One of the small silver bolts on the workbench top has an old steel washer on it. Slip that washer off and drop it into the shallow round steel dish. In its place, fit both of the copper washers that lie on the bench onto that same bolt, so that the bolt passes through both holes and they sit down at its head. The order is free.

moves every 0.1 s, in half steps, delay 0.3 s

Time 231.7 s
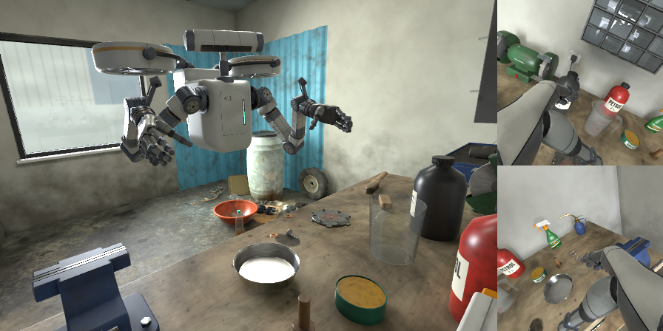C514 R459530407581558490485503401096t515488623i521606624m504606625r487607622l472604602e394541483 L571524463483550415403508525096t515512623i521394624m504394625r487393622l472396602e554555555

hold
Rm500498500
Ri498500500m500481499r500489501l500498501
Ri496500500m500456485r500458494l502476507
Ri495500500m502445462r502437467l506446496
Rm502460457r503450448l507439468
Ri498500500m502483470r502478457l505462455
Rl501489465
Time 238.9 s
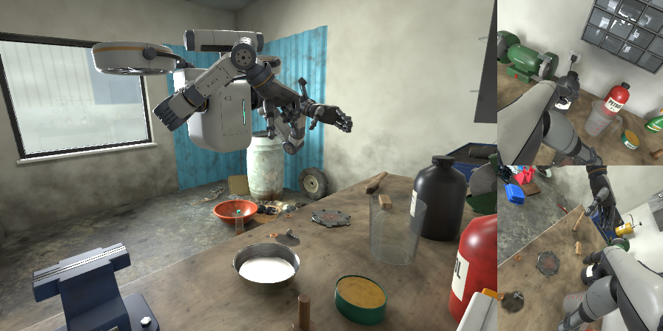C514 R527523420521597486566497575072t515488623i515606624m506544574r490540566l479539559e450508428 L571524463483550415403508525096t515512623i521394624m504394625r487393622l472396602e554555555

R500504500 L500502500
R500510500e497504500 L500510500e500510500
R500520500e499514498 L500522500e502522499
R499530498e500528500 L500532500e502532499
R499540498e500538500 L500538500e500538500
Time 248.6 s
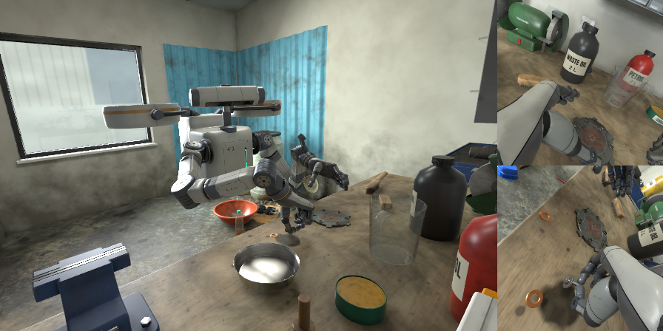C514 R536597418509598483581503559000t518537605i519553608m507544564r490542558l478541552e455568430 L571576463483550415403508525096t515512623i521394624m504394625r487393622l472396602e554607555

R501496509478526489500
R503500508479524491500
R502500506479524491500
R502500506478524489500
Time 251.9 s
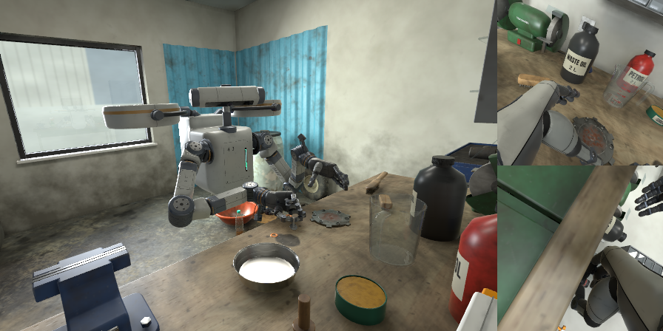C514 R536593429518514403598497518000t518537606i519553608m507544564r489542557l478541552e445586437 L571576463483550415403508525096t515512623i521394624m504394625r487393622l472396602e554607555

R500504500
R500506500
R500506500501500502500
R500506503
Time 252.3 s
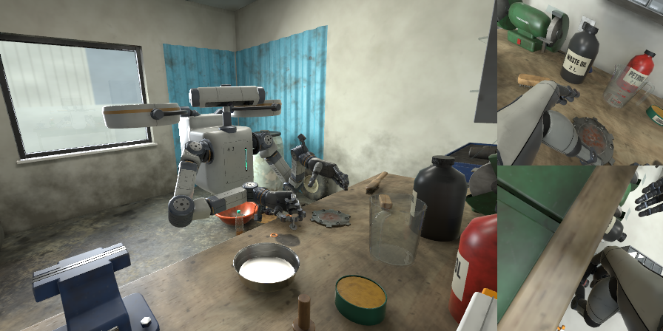C514 R536593429518513402598497518000t518537606i519553608m507544564r489542557l478541552e445586437 L571576463483550415403508525096t515512623i521394624m504394625r487393622l472396602e554607555

R500506503
R500508503
R500498497
R500496497t502503500
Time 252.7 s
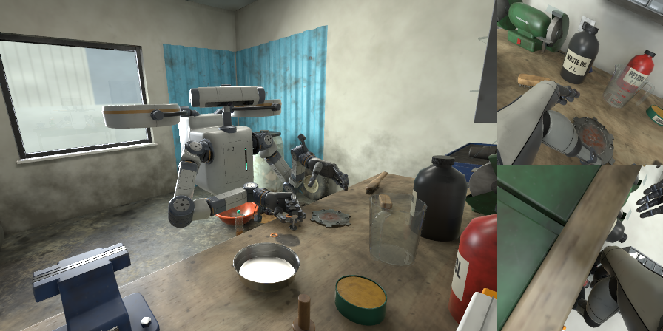C514 R536594429518514403598498518000t517537606i519552608m507544564r489542557l478541552e445587437 L571576463483550415403508525096t515512623i521394624m504394625r487393622l472396602e554607555

hold
hold
R500500500
hold
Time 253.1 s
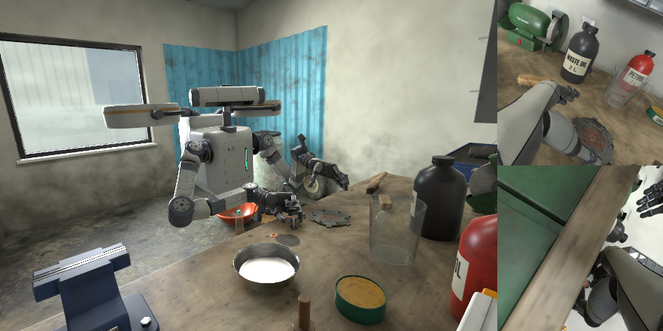C514 R536594429518514403598498518000t518537606i519552608m507544564r489542557l478541552e445587437 L571576463483550415403508525096t515512623i521394624m504394625r487393622l472396602e554607555

hold
R500500503
R501500504
hold
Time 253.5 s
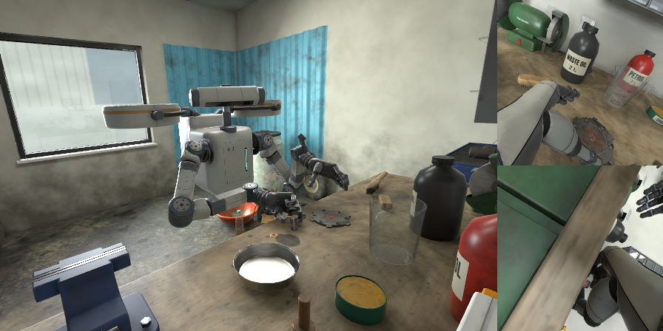C514 R536594429518514403598498518000t518537606i519553608m507544564r489542557l478541552e445587437 L571576463483550415403508525096t515512623i521394624m504394625r487393622l472396602e554607555

hold
hold
Rt500502499i500498498
Rt499500500i500499500
Rt500498500i500502500
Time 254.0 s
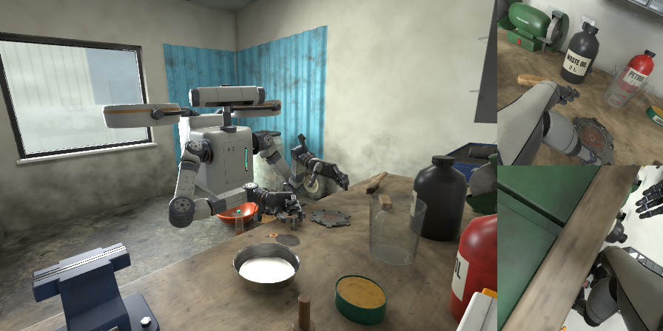C514 R536594429518514403598498518000t518537606i519553608m507544564r489542557l478541552e446587438 L571576463483550415403508525096t515512623i521394624m504394625r487393622l472396602e554607555

Rt500495500i500504500
Rt500490500i499513500m500500503r500500502l500500502
Rt499490500i498516500m500499506r501498503l501498503
Rt499491500m500499507r501497504l500499503
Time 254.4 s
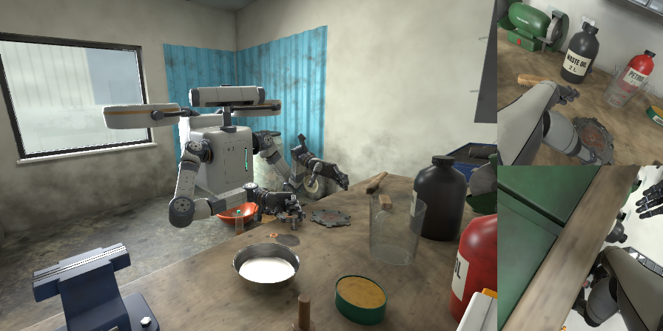C514 R536594429518514403598498518000t517536607i519553608m507544564r489542557l478541552e446587438 L571576463483550415403508525096t515512623i521394624m504394625r487393622l472396602e554607555

Rm500500506r500498504l501497503
Rt500498500r500498503l501498503
Rm500500502r500500502l501499503
Rr500500502
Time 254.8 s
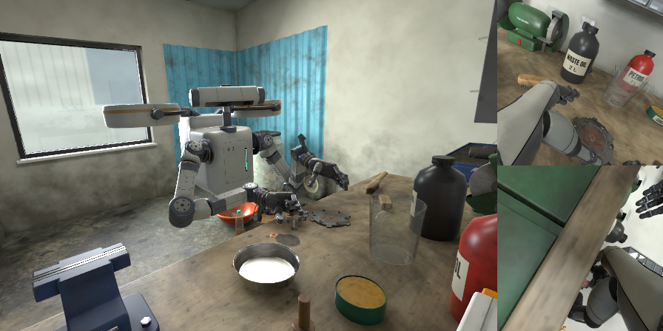C514 R536594429518514403598498518015t517525606i518569608m507543570r490540560l478540554e446587438 L571576463483550415403508525096t515512623i521394624m504394625r487393622l472396602e554607555

Rm500500501
R500492500r500500502l500500501
R500478500r500501501
R500466500503502500500r500501501l500501501
R498462501507502500500
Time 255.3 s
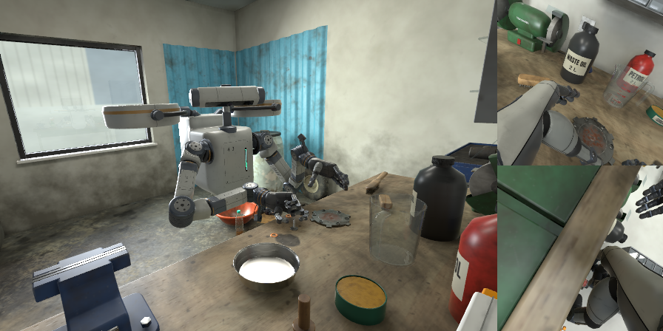C514 R536594429518514403598498518018t517524606i517570608m507543574r490539564l479538558e446587438 L571576463483550415403508525096t515512623i521394624m504394625r487393622l472396602e554607555

R500470500516500501500
R499484498525498504500
R499492498531498505500
R500494500535500505500
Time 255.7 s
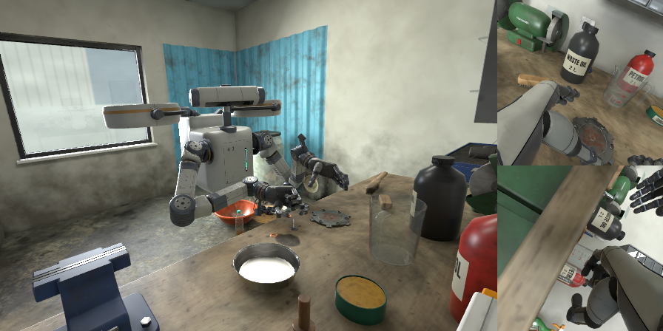C514 R536588429517516403599498517018t517524606i517570608m507544574r490540566l479539559e447585436 L571576463483550415403508525096t515512623i521394624m504394625r487393622l472396602e554607555

R500496500537500504500
R499498498535500505500
R498498497536500506500
R499498498536498506500
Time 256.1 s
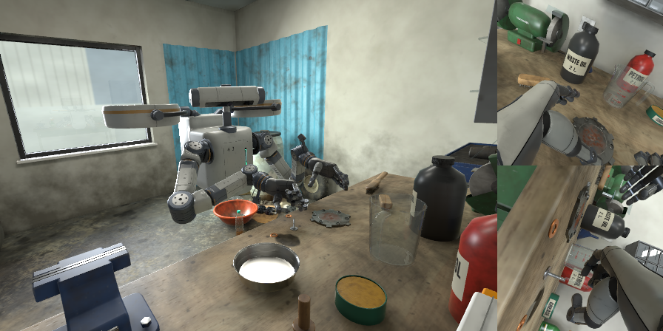C514 R536586429517538409598498517018t517524606i517570608m507544574r490540566l479539559e448581434 L571576463483550415403508525096t515512623i521394624m504394625r487393622l472396602e554607555

R500496497537498504500e499478491
R500498497537500504500
R500498497536500506500
R499498498536498506500
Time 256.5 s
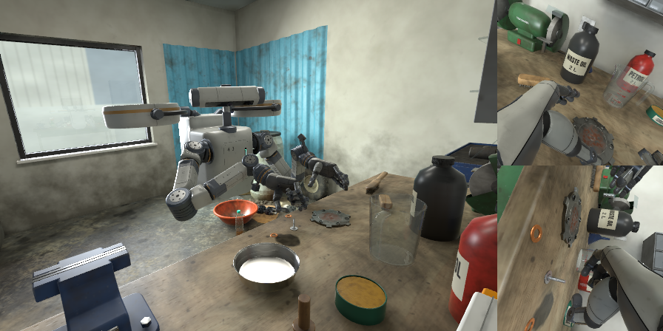C514 R535587430515561422598497517018t517524606i517570608m507544574r490540566l479539559e448578433 L571576463483550415403508525096t515512623i521394624m504394625r487393622l472396602e554607555

R500498497537498504500
R500500497535500505500
R499502496536500506500
R500506497536498506500
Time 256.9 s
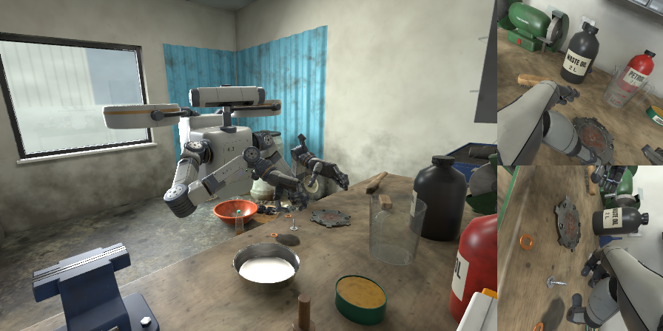C514 R535587430512580442599497517018t517524606i517570608m507544574r490540566l479539559e448575431 L571576463483550415403508525096t515512623i521394624m504394625r487393622l472396602e554607554

R500510497535498505500
R500512497535498505500
R499516496535500505500
R499518496533500506500
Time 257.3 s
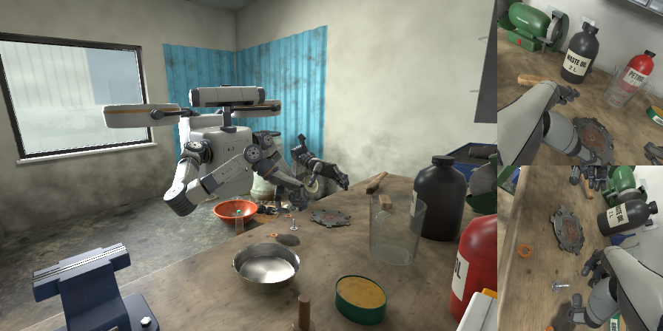C514 R535588430509593466599497517018t517524606i517570608m507544574r490540566l479539559e449574431 L571576463483550415403508525096t515512623i521394624m504394625r487393622l472396602e554607554

R500516497528500505500
R502512499519498503500
R502508499511500502500
R499502498504500499500
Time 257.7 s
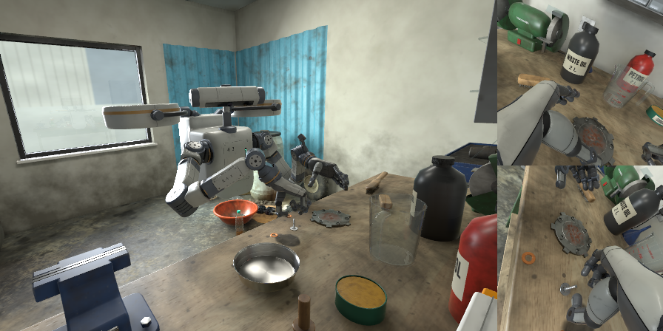C514 R535591430505599491599496517018t517524606i517570608m507544574r490540566l479539559e450575432 L571576463483550415403508525096t515512623i521394624m504394625r487393622l472396602e554607554

R499500498
hold
hold
R500502500
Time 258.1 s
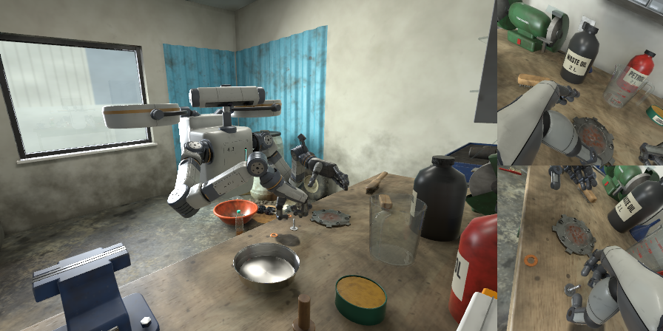C514 R535593431504600501599496517018t517524606i517570608m507544574r490540566l479539559e451576432 L571576463483550415403508525096t515512623i521394624m504394625r487393622l472396602e554607554

R502508499
R502512499498500501500
R503512498
R502510499
R500512497
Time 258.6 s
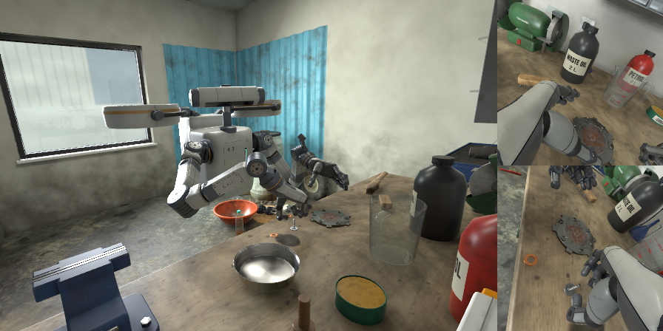C514 R535594430504600501598496517018t517524606i517570608m507544574r490540566l479539559e451576432 L571576463483550415403508525096t515512623i521394624m504394625r487393622l472396602e554607554

R500512497
R500512497
R500512500
R500512500
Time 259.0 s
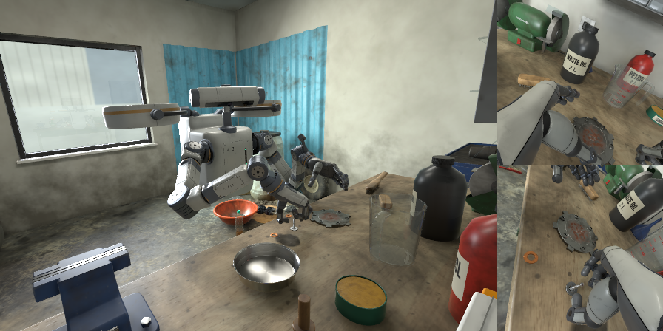C514 R535596430504600501598496517018t517524606i517570608m507544574r490540566l479539559e451577432 L571576463483550415403508525096t515512623i521394624m504394625r487393622l472396602e554607554

R500510500
R500512500
R500512500
R500510500
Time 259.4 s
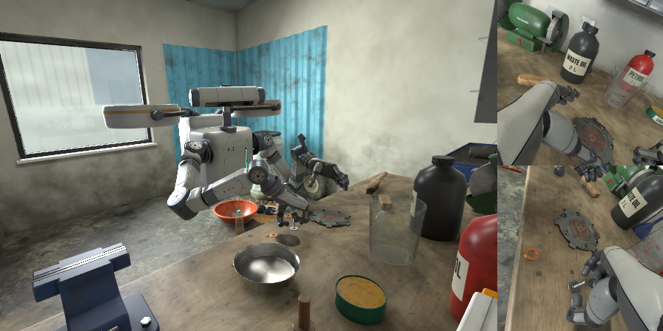C514 R536599430504600500598496517018t517524606i517570608m507544574r490540566l479539559e450578433 L571576463483550415403508525096t515512623i521394624m504394625r487393622l472396602e554607554

R500508500
R500508500
R500506500
R500500500
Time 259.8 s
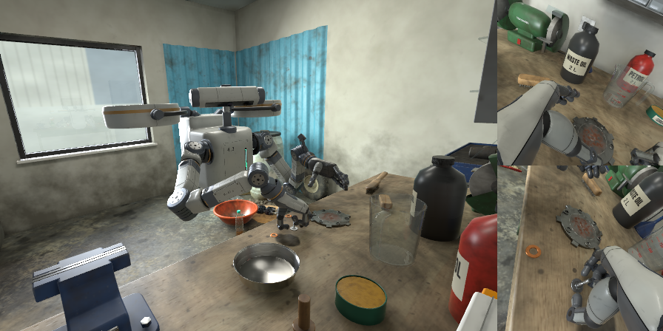C514 R536601430503600501599497517018t517524606i517570608m507544574r490540566l479539559e450579433 L571576463483550415403508525096t515512623i521394624m504394625r487393622l472396602e554607554

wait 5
Rt500503500i500496500
Rt500505500i500495500
Ri500495500
Ri501495500
